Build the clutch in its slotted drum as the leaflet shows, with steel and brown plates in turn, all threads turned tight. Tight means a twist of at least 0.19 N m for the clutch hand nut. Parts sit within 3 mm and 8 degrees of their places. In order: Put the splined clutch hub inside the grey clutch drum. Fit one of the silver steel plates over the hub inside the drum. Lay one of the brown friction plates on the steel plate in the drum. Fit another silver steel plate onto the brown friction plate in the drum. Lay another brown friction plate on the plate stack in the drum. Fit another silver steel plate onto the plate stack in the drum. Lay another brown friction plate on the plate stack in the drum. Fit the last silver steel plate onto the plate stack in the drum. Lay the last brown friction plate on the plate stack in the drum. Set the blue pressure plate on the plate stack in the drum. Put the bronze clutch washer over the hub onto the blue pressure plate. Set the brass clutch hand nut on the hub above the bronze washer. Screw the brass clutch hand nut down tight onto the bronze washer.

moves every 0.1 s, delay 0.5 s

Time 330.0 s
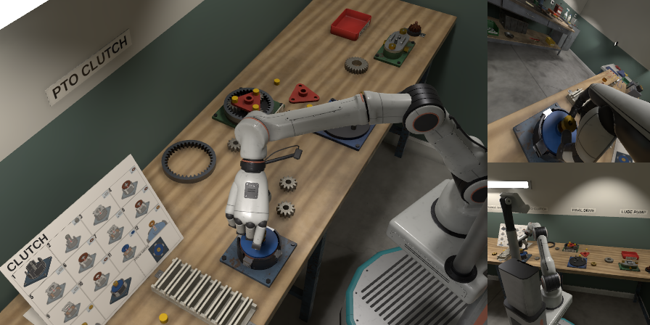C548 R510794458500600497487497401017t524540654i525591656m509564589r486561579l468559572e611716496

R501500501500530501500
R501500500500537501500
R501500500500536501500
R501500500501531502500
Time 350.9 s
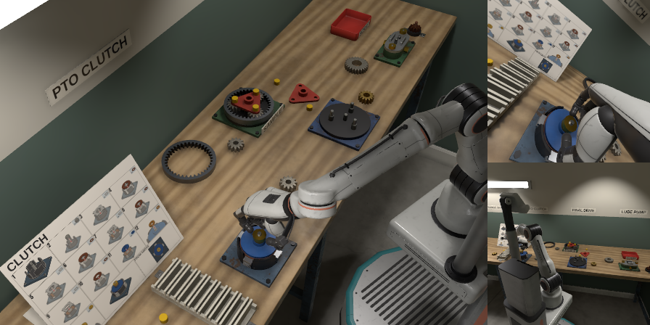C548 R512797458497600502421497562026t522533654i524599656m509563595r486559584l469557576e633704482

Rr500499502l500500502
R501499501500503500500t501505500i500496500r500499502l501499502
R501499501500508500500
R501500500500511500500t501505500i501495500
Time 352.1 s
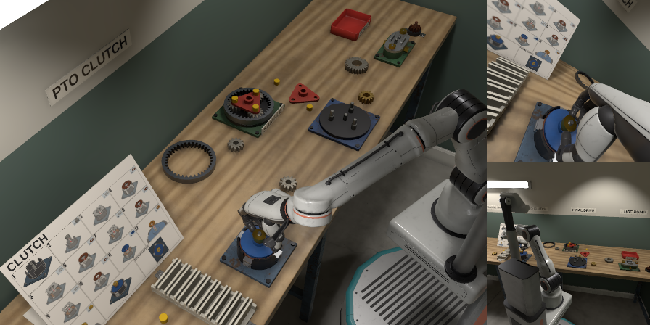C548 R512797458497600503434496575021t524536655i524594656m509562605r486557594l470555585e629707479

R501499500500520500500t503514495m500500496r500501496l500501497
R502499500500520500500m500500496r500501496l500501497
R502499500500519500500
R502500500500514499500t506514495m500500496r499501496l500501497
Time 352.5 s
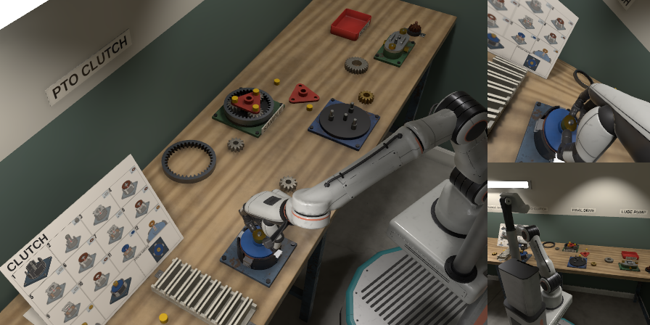C548 R512797458498600503438496579016t523540654i524592655m509562599r486557589l470556580e628707478

R500500500500507499500
R499499500500503500500t506514495i502486495m500501497r499501497l500501498
R499499500500501500500m500502498r500502498l500501498
hold
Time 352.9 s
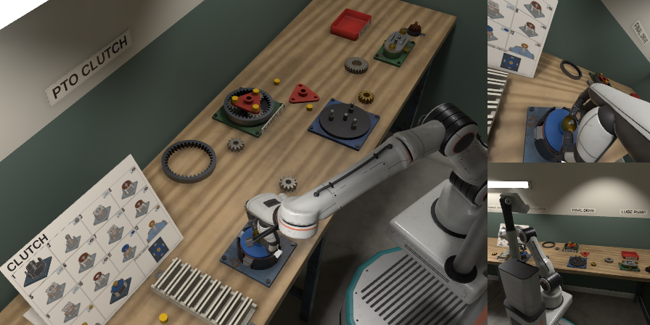C548 R512797458498600503463497593015t520540654i525592655m509562594r486558584l470557576e622713474

hold
R499499500500508500500t507514495r499502499
R499500500500516500500
R498500499500519499500
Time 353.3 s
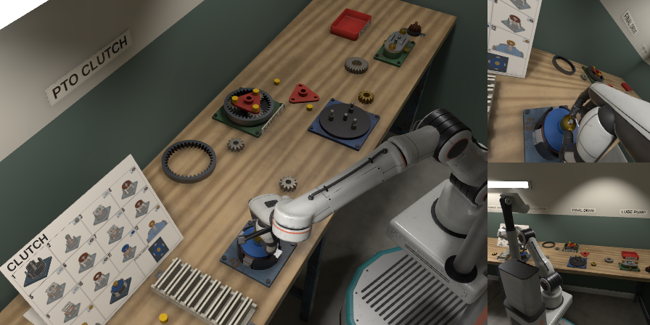C548 R513797458498600503473497596015t520541654i525592655m509562590r486558581l469559573e618716472

R498500500500520499500
R498500500500520499500
R500500500500518499500
R501500501500511499500
hold
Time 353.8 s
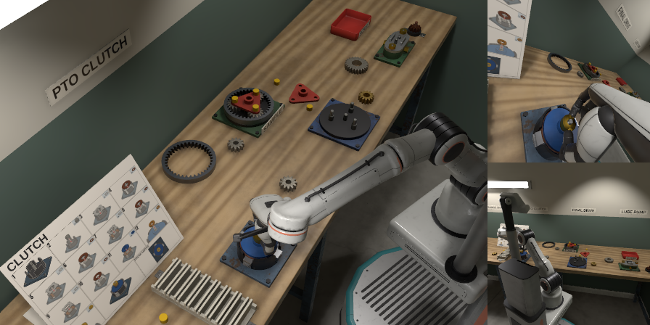C548 R513797458499600503484497599015t519541654i525591655m509564589r485561579l469559572e615718471

R500500501
R500500501500501500500
hold
hold
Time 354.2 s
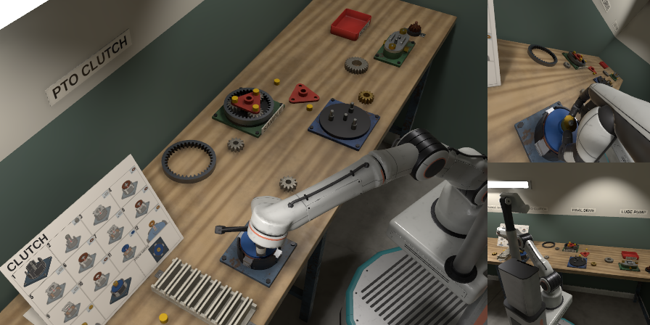C548 R512796458500600503512497599017t521540654i524592656m509564589r485561579l469559572e607728468

R499500502501498499500t505511496i502490496
R499500502501497499500t502504499i501496499
R499500502500495500500t500499500i500501500
R499500502500493500500
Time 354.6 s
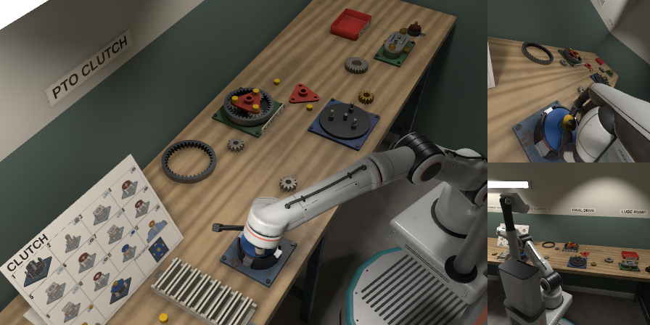C548 R513797458500600503516497599016t522540654i524592656m509564589r485561579l469559572e606729467

R499499502500486500500t500498500i500501500
R500500502500478500500t500498500i500502500
R501498502500471500500t500494502i499506500m500499502r500499502l500499502
R501498502500464500500t500493502i499506500m500499508
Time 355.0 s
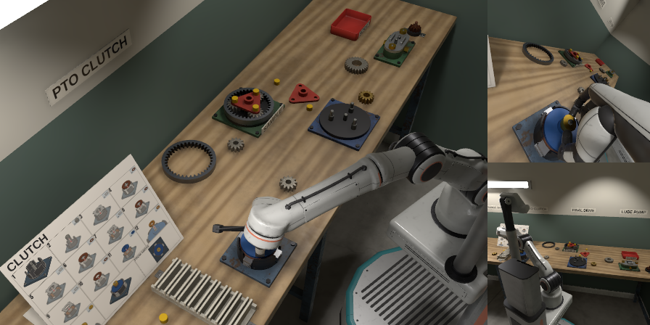C548 R513797458500600503514497599017t522540654i524592656m509564589r485561579l469559572e606729467

R500498502500461501500t501495500m500497511r500497509l500499506
R500498502499459501500t501499499m500498510r500498506l502498509
R500498501499458501500t501501499m500500508r501497506l502498508
R500498501499457501500r501498505l501500504
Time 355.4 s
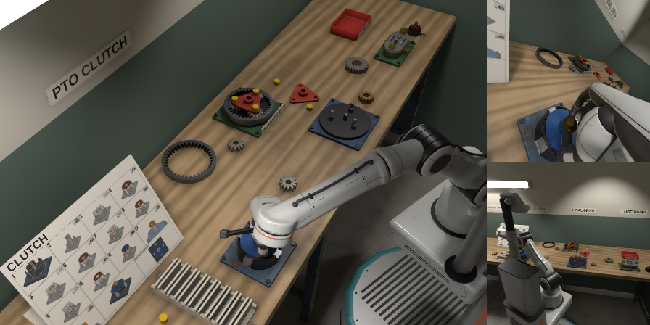C548 R512797458500600503494497600021t522537654i524594656m509564589r485561579l469559572e611722469

R501498501499457501500m500501503l500500502
R501498501499463501500t500501500r500500503l500500502
R501498501498470501500r499501502
R500499501498474501500r499501502l501499501
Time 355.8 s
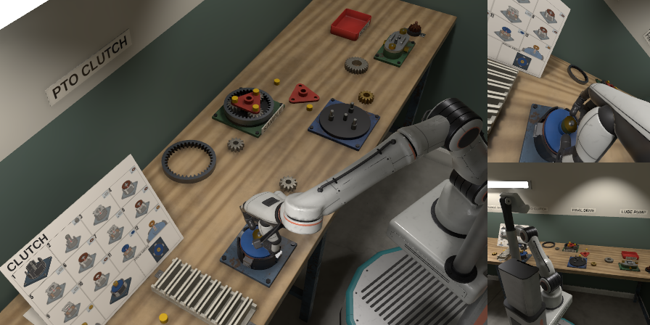C548 R512797459499600503441497581028t523531655i523600656m509561600r485558586l469557578e626709477

R500499501499475501500m500500501r500501502l501499501
R500498501499477501500
R500498501498479501500r500500501
R500499501498481501500
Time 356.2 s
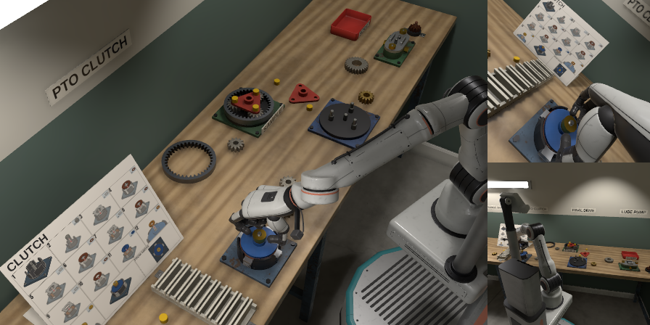C548 R512797459498600502405497532028t523532655i523600656m509562605r486556591l469557583e637702486

R500499501499481500500
R501499501499480500500
R500499500499479500500
R500499501498481501500
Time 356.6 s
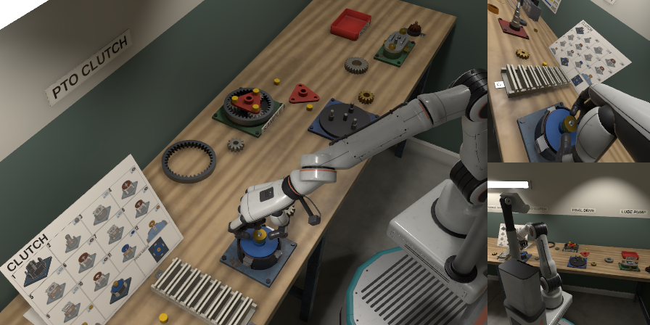C548 R511797458497600501400497495027t523533655i523600656m509562605r486557594l470556585e640700490

R500499500498488501500
hold
hold
R501499501
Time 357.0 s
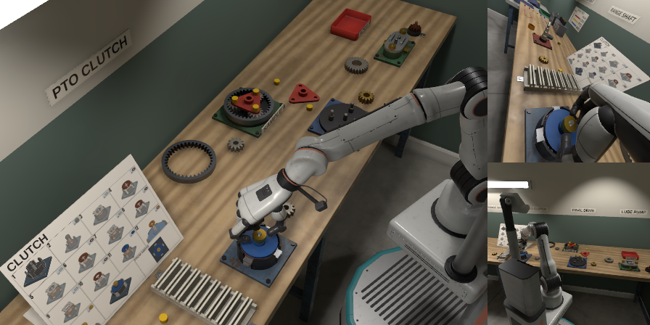C548 R511797458497600500406497466027t523533655i523600656m509562606r486557594l470555585e638701493

hold
hold
R501499501500495500500t501505500i500497500
R501499501500491500500t501507500i501495500
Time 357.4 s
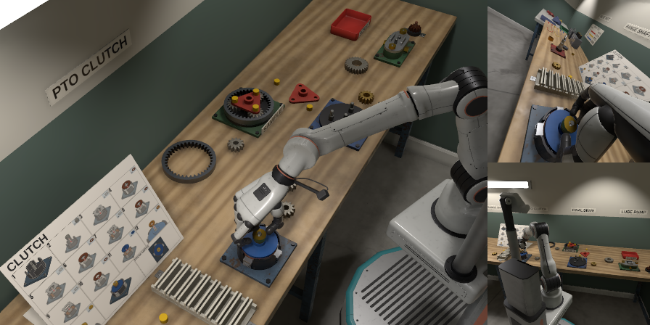C548 R511797458497600498414496450027t523533655i523600656m509562606r486557594l470555585e636702494

R500499501500489500500
R500498500500490500500i501495500
R500498500500494500500t499497500i500495500
Ri500495500
Ri500499500
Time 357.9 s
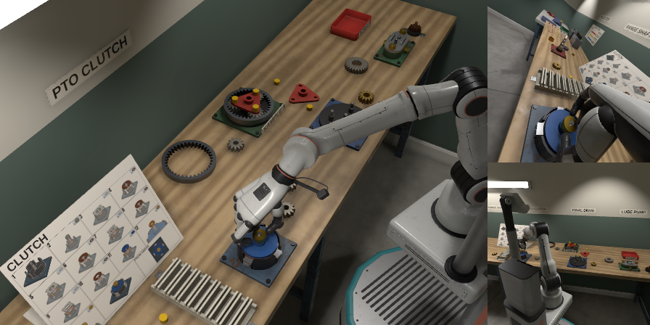C548 R511797458497600498415496447026t523534655i523600656m509562606r486557594l470555585e635702494

R501499501500501500500t501506498i501495498m500500498r500500498l500500499
R501499501500508500500t502513496i502490495m500499495r500500496l500500496
R502499501500515500500t502517494i503485493r500500496l501500496
R502499500500519500500m500500495r500500496l501501496
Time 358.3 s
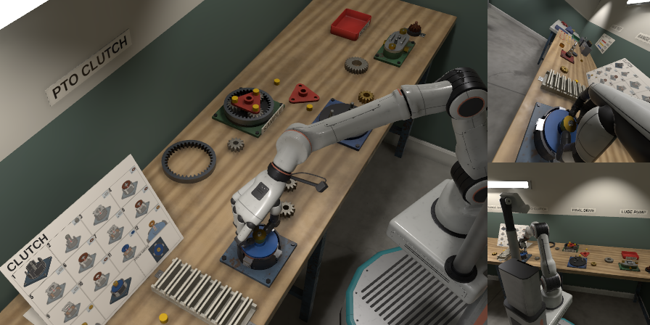C548 R511797458497600498423496436019t524537655i524593657m509562606r486557594l470555585e632703495

R502499500500520500500t503515495i502485494m500500495r500500496l501501496
R502499501501520500500r500500496
R502499501501518500500m500500496r500501496l501501497
R501499501501511501500m500500496r500501496l500501497
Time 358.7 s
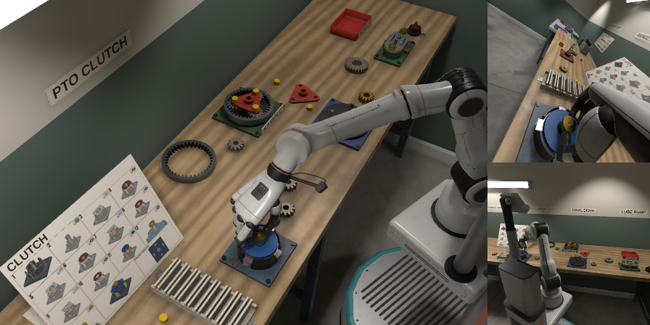C548 R510797458497600498420497440017t524538654i525591656m509562604r486557592l470556583e633703494

R502499499500505501500
Rt506515495m500500496r500501496l500501497
hold
R502499498501500500500m500501497r499502498l500501498
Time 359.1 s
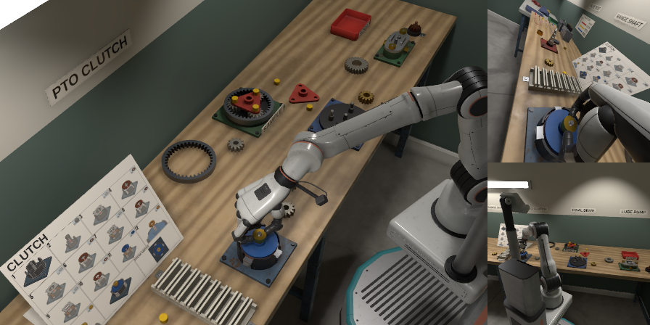C548 R511797458498600498406497465016t520539654i525591656m509561597r486557587l470557578e638701493

hold
Rm500502498r499502499l500501499
hold
R502499498500502500500t507515495r500502498
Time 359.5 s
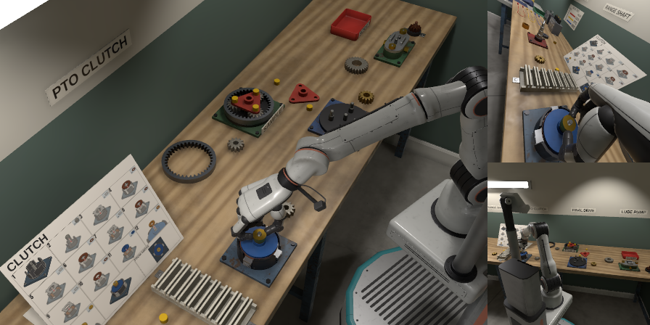C548 R511797459497600498403496475015t521540654i525590656m509561593r486558583l470558575e639700493

R502499498500508500500
R502499498501515500500
R503499498501520500500
R503499498501521500500
R502499497501520500500
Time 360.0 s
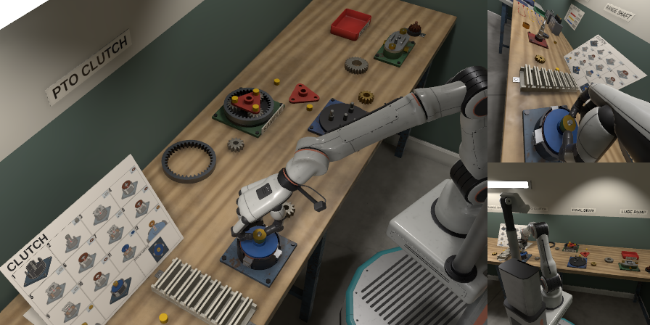C548 R511797459497600499403497474016t521540654i525590656m509563589r486560580l469559573e639700492

R502499497501518501500
R501499495502512501500t509515495i502488495
R501499496502505500500
hold
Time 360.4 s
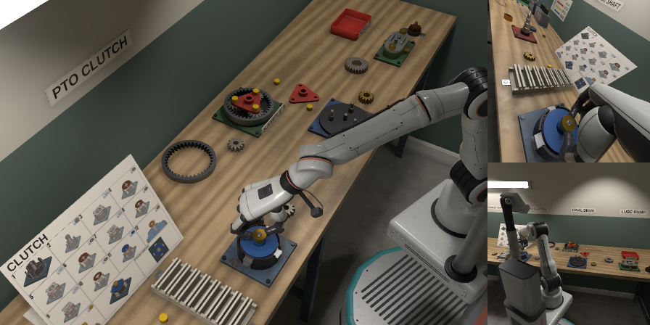C548 R511797459497600499400497493016t519540654i525590656m509564589r486561579l469559572e640700491

hold
hold
R501499496501508500500
R501499496501516500500
